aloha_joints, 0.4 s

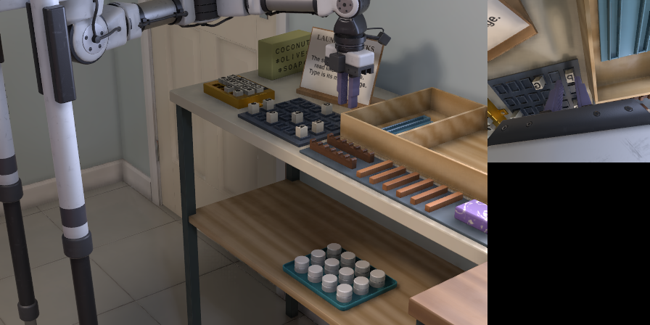R joints -14 90 85 84 91 95 115, 754 -271 64, 0 -1 -100, -8 -100 1, 23. Torso joints 626. Base. Camera -502 -1459 690, 57 71 -41, 77 -63 -2
[-0.249, 1.563, 1.482, 1.468, 1.581, 1.654, 2.000, 0.21, 0.626, 0.000, 0.000, 0.000]

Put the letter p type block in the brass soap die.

[-0.237, 1.558, 1.488, 1.454, 1.588, 1.645, 2.011, 0.21, 0.626, 0.000, 0.000, 0.000]
